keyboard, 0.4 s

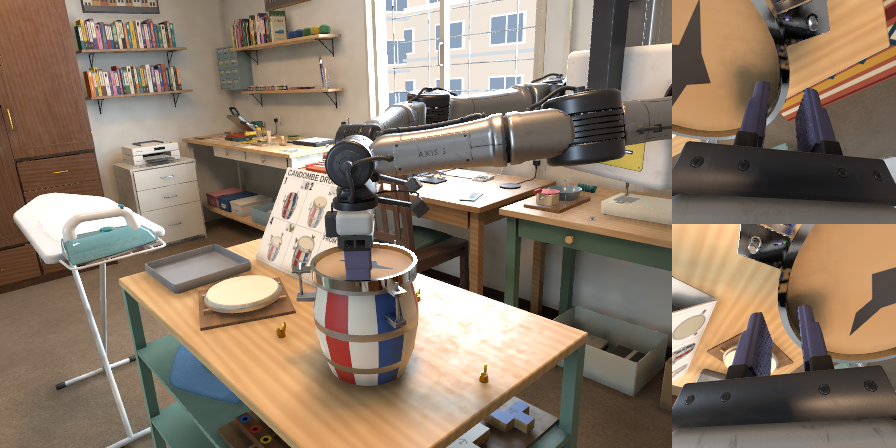R 36 301 937, 0 100 0, -10 0 -99, 28. L 17 302 753, 0 100 0, -11 0 -99, 28. Base. Camera 536, -2 29 96, 100 7 0

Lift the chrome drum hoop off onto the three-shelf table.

R> a1 f17 w1 L> f16
